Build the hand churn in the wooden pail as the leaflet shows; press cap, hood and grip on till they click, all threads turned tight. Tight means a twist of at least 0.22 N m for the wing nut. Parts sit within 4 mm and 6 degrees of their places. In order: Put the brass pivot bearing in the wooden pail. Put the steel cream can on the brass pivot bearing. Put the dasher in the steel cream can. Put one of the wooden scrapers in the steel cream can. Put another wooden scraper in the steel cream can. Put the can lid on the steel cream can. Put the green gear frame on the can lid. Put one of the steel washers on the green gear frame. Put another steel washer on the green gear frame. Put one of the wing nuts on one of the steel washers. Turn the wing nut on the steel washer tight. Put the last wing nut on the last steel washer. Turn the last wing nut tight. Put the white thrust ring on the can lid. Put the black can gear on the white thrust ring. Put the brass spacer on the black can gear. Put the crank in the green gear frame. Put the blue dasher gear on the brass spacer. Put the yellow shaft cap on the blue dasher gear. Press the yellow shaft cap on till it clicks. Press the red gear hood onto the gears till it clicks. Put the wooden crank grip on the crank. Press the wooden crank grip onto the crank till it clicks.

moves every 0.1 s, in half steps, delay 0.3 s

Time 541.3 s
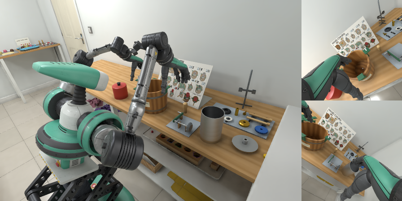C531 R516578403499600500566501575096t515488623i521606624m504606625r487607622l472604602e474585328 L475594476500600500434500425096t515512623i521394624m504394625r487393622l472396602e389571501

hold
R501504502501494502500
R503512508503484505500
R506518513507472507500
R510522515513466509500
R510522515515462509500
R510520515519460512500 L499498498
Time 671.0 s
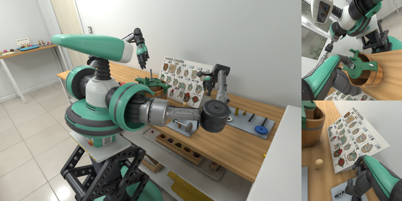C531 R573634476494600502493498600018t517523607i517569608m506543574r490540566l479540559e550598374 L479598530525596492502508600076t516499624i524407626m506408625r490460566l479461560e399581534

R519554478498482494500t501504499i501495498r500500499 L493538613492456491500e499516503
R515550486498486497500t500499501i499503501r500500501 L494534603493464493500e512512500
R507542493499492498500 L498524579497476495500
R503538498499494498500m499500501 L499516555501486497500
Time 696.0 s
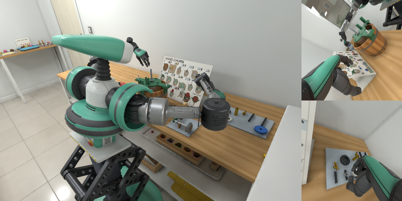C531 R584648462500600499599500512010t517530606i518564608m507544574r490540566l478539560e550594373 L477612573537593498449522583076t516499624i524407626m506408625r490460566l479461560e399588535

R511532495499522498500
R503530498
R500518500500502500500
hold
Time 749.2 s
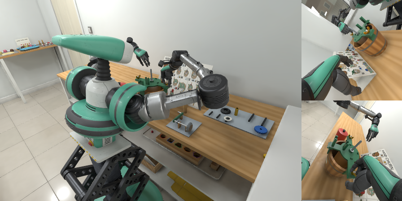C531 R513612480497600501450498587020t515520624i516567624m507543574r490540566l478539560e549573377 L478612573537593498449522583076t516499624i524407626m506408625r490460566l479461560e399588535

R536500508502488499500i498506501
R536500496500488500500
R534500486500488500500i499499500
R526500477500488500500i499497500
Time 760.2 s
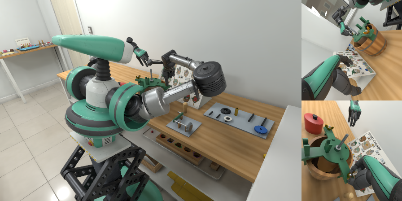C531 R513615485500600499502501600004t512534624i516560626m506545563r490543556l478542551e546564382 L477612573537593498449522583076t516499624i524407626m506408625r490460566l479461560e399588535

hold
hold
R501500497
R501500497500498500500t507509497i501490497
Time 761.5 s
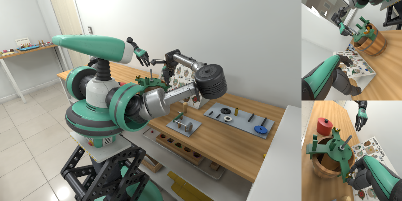C531 R514613485500600499482501598009t512531624i516564627m506545563r490543556l478542551e547566382 L478612573537593498449522583076t516499624i524407626m506408625r490460566l479461560e399588535

R607504470499512513500i500512500m500500506r500497504l500500504e504530455
R621522464498514515500m500500506r500498504l501499504
R622532461497516518500l501499504
R621540459498518520500
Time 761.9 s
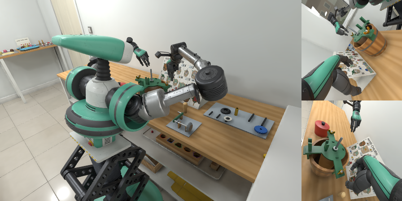C531 R522605483497600499485501599026t514519624i515576626m506544568r490541560l478540554e547567378 L477612573537593498449522583076t516499624i524407626m506408625r490460566l479461560e399588535

R618544459498520520500m500500501r500501502
R616548455500520519500l500500501
R613552455500520519500e502526480
R609556452501520521500e502518489
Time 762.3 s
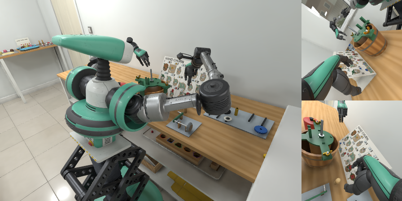C531 R547611476484599499496501600037t514512624i515583626m506544574r490539564l479539559e548576369 L478612573537593498449522583076t516499624i524407626m506408625r490460566l479461560e399588535

R607558452502518518500
R606564450503516517500
R603566449502514515500
R597572448502512511500
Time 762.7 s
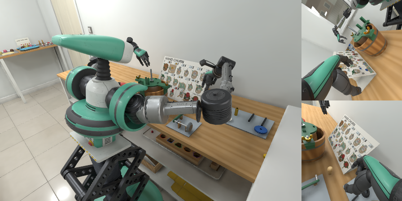C531 R569621467469595502510501599037t515512624i515583626m506544574r490540566l478539560e548581366 L478612573537593498449522583076t516499624i524407626m506408625r490460566l479461560e399588535

R589576451502508506500
R574580456
R556578465e506522536
R530564481
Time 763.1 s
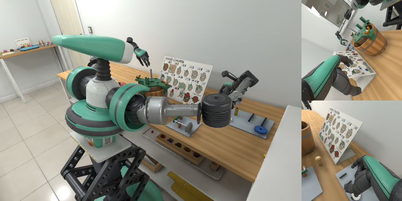C531 R590634457460591507520501598037t515512624i515583626m506544574r490540566l478539560e549587368 L478612573537593498449522583076t516499624i524407626m506408625r490460566l479461560e399588535

R512544493
R501524497
hold
hold
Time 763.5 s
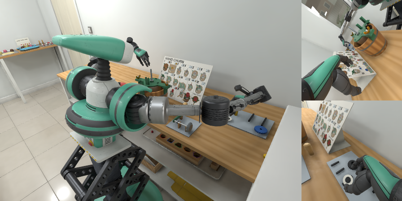C531 R602650450458590508522501598037t515512624i515583626m506544574r490540566l478539560e551592375 L478612573537593498449522583076t516499624i524407626m506408625r490460566l479461560e399588535

hold
hold
R498514501
R499528503
R499540503e501526509
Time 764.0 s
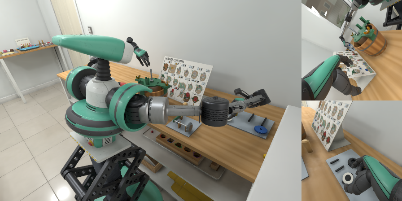C531 R602653449459591508522501598037t515512624i515583626m506544574r490540566l478539560e551593376 L478612573537593498449522583076t516499624i524407626m506408625r490460566l479461560e399588535

R499540503e500530507
R498534501
R498520501
hold
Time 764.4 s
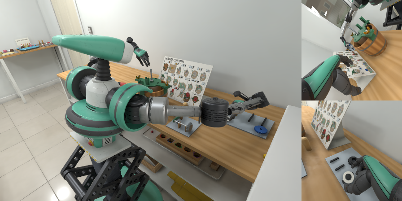C531 R602657450459591508522501598037t515512624i515583626m506544574r490540566l478539560e551596377 L478612573537593498449522583076t516499624i524407626m506408625r490460566l479461560e399588535

R499502498
hold
Rt500505500i500495500
hold
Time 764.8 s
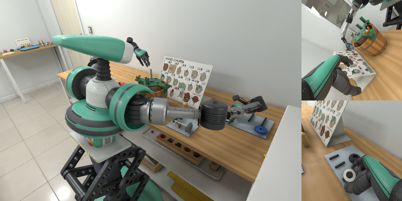C531 R601663450459591508522501598037t515512624i515583626m506544574r490540566l478539560e551599378 L478612573537593498449522583076t516499624i524407626m506408625r490460566l479461560e399588535

Ri500495500
Rt500504500i500495500
Ri500495500
Rt500504500i500494500
Rt500504500i500494500
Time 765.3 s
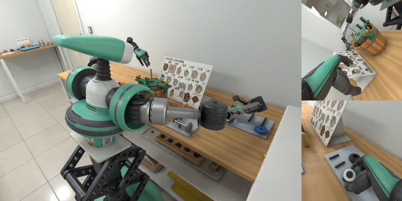C531 R601663450459591508522501598030t515516624i515578626m506544574r490540566l478539560e551599378 L478612573537593498449522583076t516499624i524407626m506408625r490460566l479461560e399588535

Rt500502500i500497500
Rt501505499i501494498m500500498r500500498l501500498
Rm500500497r500500497
Rt501507499i501492499m500500497l501500497
Ri500493499m500500497r500500497
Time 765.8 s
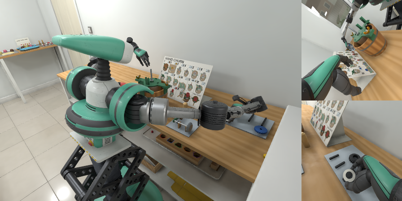C531 R601663450459591508522501598026t515518625i515574626m506544574r490540566l478539560e551599378 L478612573537593498449522583076t516499624i524407626m506408625r490460566l479461560e399588535

Rt500507499m500500497r500500497l500500498
Rt500506499m500500497l500501498
Rt500505499i500494499r500501498
R500488500
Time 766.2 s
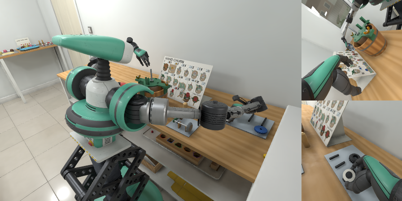C531 R601663450459591508522501598025t515519624i515573625m506544570r490540562l479539556e551599378 L478612573537593498449522583076t516499624i524407626m506408625r490460566l479461560e399588535

R500468500r500501500
R490442506
R472422520501498502500
R452414533
R435414543500496500500
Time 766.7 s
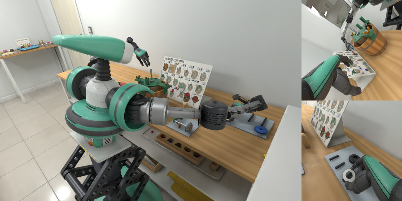C531 R601660450459591508522501598025t515519624i515573625m506544568r490541560l479540555e551598377 L478612573537593498449522583076t516499624i524407626m506408625r490460566l479461560e399588535

R423416551
R417418552500496500500
R413424553t500506500e496476486
R410428552501496502500t500507499i501493499e498472497
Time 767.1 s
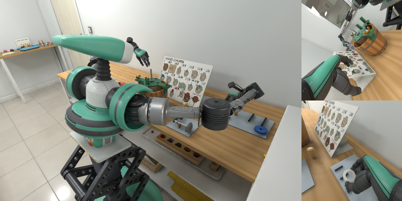C531 R595646455458591508521501598025t515519624i515573625m506544568r490541560l479540555e550592371 L478612573537593498449522583076t516499624i524407626m506408625r490460566l479461560e399588535

R407430552r499501499l500500499
R407428552501496502500m500500499
R406434550500496500500
R406434550500496500500
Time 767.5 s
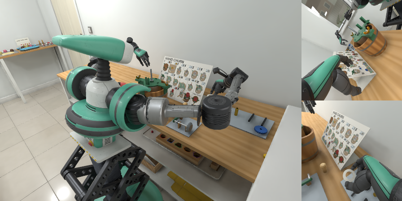C531 R576629466459591507518501598025t515519624i515573625m506544568r490541560l479540555e549588368 L478612573537593498449522583076t516499624i524407626m506408625r490460566l479461560e399588535

R403436549500496500500e502470522
R402438547e501466528
R400438547501496502500t500505499i501494499e500466533
R398438545501496502500t500505500e498464539
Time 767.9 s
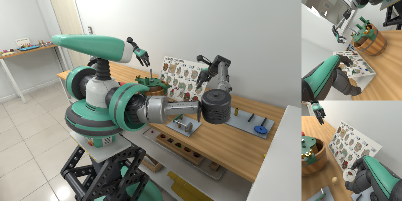C531 R557615477459591506516501599024t515519624i515573625m506544567r490542560l478540554e549583370 L478612573537593498449522583076t516499624i524407626m506408625r490460566l479461560e399588535

R397442543m500500501
R397444543500498500500i501495500r500500501l500500501
R395446543500496500500t500506499
R392448542e486454553
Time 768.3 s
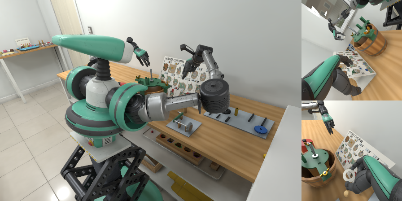C531 R539604485458591505514500599025t515519624i515573625m506544567r490542559l478540554e549576377 L478612573537593498449522583076t516499624i524407626m506408625r490460566l479461560e399588535

R391452541e481450552
R390458539e478452554
R400474532e479462549
R417492526e481470538
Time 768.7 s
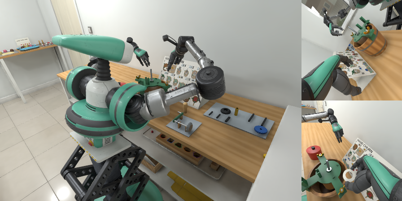C531 R515591495458591504511501599025t514519624i515573626m506544568r490542560l478540555e548568387 L478612573537593498449522583076t516499624i524407626m506408625r490460566l479461560e399588535

R444514516501500502500
R470528509
R492530503
hold
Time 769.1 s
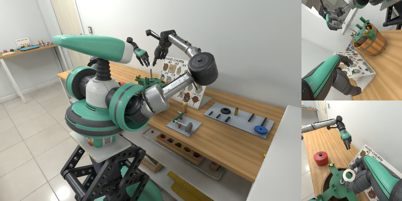C531 R497586501459591504511501599025t514519624i515573626m506544568r490542560l478540555e543559397 L477612573537593498449522583076t516499624i524407626m506408625r490460566l479461560e399588535

hold
R499498498
hold
R500506500
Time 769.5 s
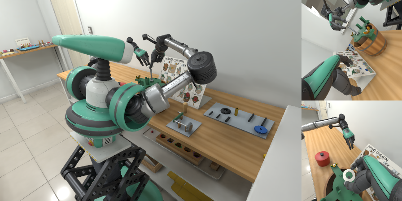C531 R491591503458591504511501599025t514519624i515573626m506544568r490542560l478540555e543560399 L478612573537593498449522583076t516499624i524407626m506408625r490460566l479461560e399588535

R503520501501500502500
R503540501
R503556501e508516497
R500568500e507516500
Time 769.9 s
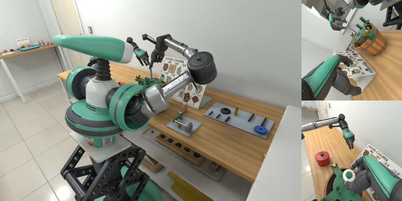C531 R491591503458591504511500599025t514519624i515573626m506544568r490542560l478540555e543560399 L478612573537593498449522583076t516499624i524407626m506408625r490460566l479461560e399588535

R500574500e507516500
R499566498
R499552498
R500530500
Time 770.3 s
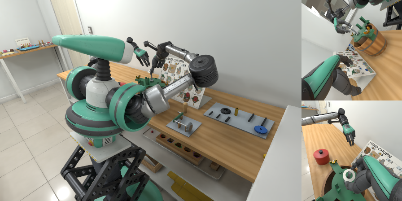C531 R492602503457590505511500599025t514519624i515573626m506544568r490542560l478540555e545563398 L478612573537593498449522583076t516499624i524407626m506408625r490460566l479461560e399588535

R500514500
Rt501505500i500494499l501500500
hold
hold
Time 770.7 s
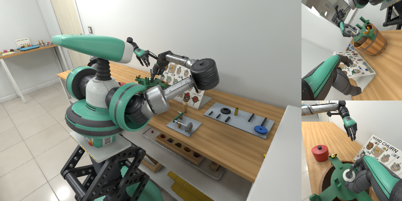C531 R491612503457590505511500599025t514519624i515573626m506544568r490542560l478540555e546566399 L478612573537593498449522583076t516499624i524407626m506408625r490460566l479461560e399588535

R502502499498500501500
R502506499
R500510500
R500512500
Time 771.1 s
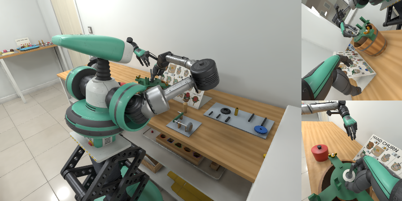C531 R491613503457590505511500599025t515519625i515573626m506544568r490542560l479540555e546566399 L478612573537593498449522583076t516499624i524407626m506408625r490460566l479461560e399588535

hold
hold
hold
Rt500503500i500497500
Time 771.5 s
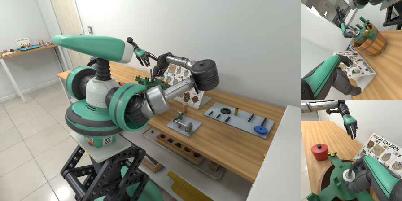C531 R492615503457590504511501599025t515519625i515573626m506544568r490542560l479540555e546567399 L478612573537593498449522583076t516499624i524407626m506408625r490460566l479461560e399588535

Rt500499500i500499500
Ri500501500
Rt500498500i500502500
Rt500498500i500503500
Rt500497500i500503500
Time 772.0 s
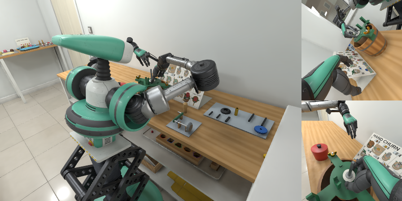C531 R492615503457590504511501599025t515518625i515573626m506544568r490542560l479540555e546567399 L478612573537593498449522583076t516499624i524407626m506408625r490460566l479461560e399588535

Rt500493500i500507500m500500503r500500502l500500502
Rt500495500m500500504r500498503l500499503
Ri500503500m500500505r500498503
Rt500500499r500499503l501499502
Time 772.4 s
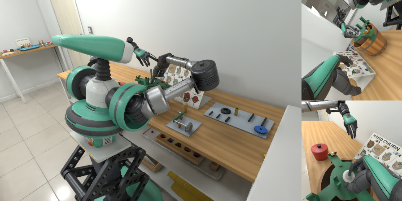C531 R492615503457590504511501599029t515516625i515576626m506544568r490542560l479540555e546567399 L478612573537593498449522583076t516499624i524407626m506408625r490460566l479461560e399588535

R503490498m500500502
R511476498t500501500m500500501r500500502l500500502
R519458497m500500501l500500501
R527446497500502500500
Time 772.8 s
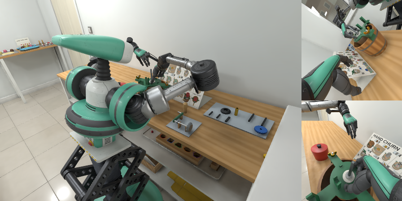C531 R492615503457590504511501599036t515511625i515581626m506543572r490540564l478539558e546567399 L478612573537593498449522583076t516499624i524407626m506408625r490460566l479461560e399588535

R530448495500504500500e498488482
R529462494500506500500e497486481
R520478494e500496486
R511490498500502500500e500498496
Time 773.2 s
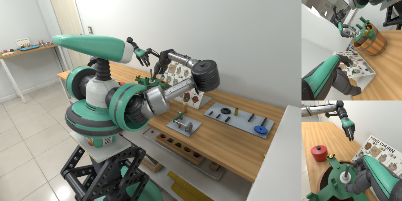C531 R495608503457590504512501599035t515512625i515581626m506543574r490540566l478539560e546567397 L478612573537593498449522583076t516499624i524407626m506408625r490460566l479461560e399588535

hold
hold
hold
Rt500499500i500501500
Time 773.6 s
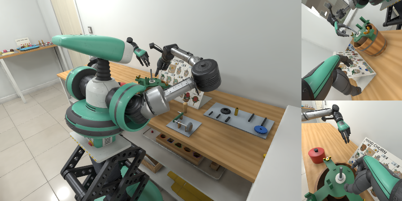C531 R500603502457590506515501599035t515512625i515581626m506543574r490540566l478539560e546565394 L478612573537593498449522583076t516499624i524407626m506408625r490460566l479461560e399588535

Rt500494500i500507500
Rt500486501i500516500
Rt500480499i500521498
Rt501482498i501516498
hold
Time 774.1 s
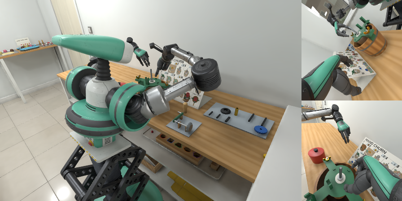C531 R500603502457590506515501599038t515511625i515583626m506543574r490540566l478539560e546565394 L478612573537593498449522583076t516499624i524407626m506408625r490460566l479461560e399588535

Rt500495499
hold
Ri500502499
R512500497500504500500t500505502i500495501
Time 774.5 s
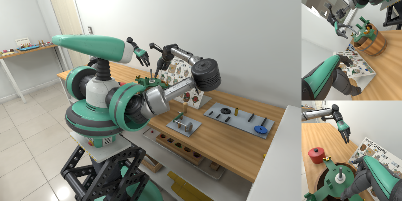C531 R500603502457590506515501599071t515488623i515603624m506543574r490540566l478539560e546565394 L478612573537593498449522583076t516499624i524407626m506408625r490460566l479461560e399588535

R533502493500508500500t500511502i500489501
R564506486500516500500t500512501i500490500
R593508479500526500500t500511500
R613510473500536500500i500500499
R623514470500542500500t500503497i500498496e502512440
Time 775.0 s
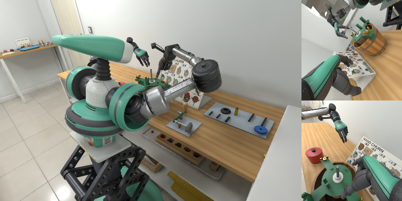C531 R504603501457590507518501598059t515494625i515594627m506543574r490540566l478539560e546566393 L477612573537593498449522583076t516499624i524407626m506408625r490460566l479461560e399588535

R625520466499548498500i500498497e499510442
R624522464499552498500t500504499i500497500e497510447
R621526464499556498500t500512500i500489500m500500498r500501498l500500498e497514454
R620532465501560497500t501500498i499500499m500500501r500501500l501500500e496510460
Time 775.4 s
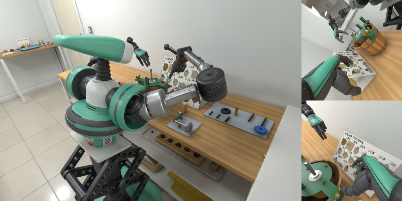C531 R527606496460590518543501590047t515504624i516589624m506543574r490540566l478539560e548569382 L478612573537593498449522583076t516499624i524407626m506408625r490460566l479461560e399588535

R616540462499562498500t500497498m500500501r500500501
R613542462499562498500m500500501
R612548460499562498500i500502500
R610554461499562498500
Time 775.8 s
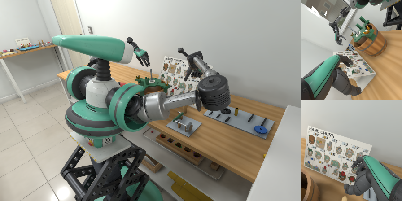C531 R549611491469590530571501571037t516511623i515582623m506543573r490541565l478539559e547572373 L478612573537593498449522583076t516499624i524407626m506408625r490460566l479461560e399588535

R608560461499560498500e503508505
R605566460499556498500
R599570461499552498500
R596578461499550498500t499500500
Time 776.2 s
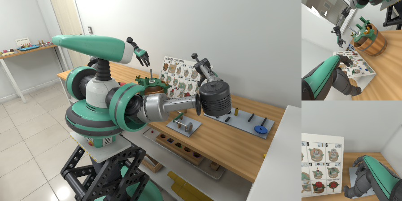C531 R576622482487591540596501530046t515506621i515588622m506543574r490540566l479539559e548575369 L478612573537593498449522583076t516499624i524407626m506408625r490460566l479461560e399588535

R584584464499544498500
R571588470499536498500
R547582480499526498500
R522566491499514498500
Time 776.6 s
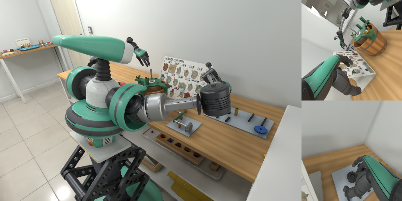C531 R596637474502591542600500494046t515506621i515588622m506543574r490540566l479539560e549578372 L478612573537593498449522583076t516499624i524407626m506408625r490460566l479461560e399588535

R505540497
R499516498500502500500
R498502501
hold
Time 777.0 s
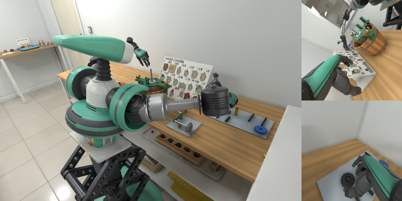C531 R605652470509591540598500479045t514506621i515588622m506543574r490540566l479539560e551583377 L478612573537593498449522583076t516499624i524407626m506408625r490460566l479461560e399588535

hold
hold
R500524500
R498546501
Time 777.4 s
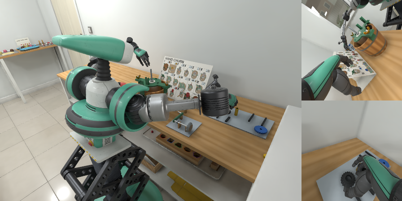C531 R605653471509591541598500478045t514506621i515588622m506543574r490540566l479539560e551584378 L478612573537593498449522583076t516499624i524407626m506408625r490460566l479461560e399588535

R497552499
R500538500t500501498i500497496
R500524500t500505492i500495493
R499516503t500505491i500496492
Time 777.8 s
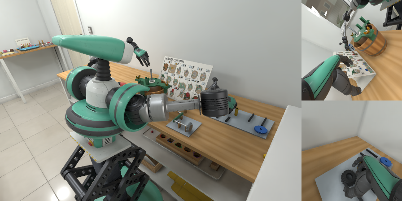C531 R604659471509591540598500478045t514506621i515588622m506543574r490540566l479539560e551586379 L478612573537593498449522583076t516499624i524407626m506408625r490460566l479461560e399588535

R500510504t500505492i500496493
R500508504t502505493i501496493
Rt502506494i501495494
R500500500i500501500
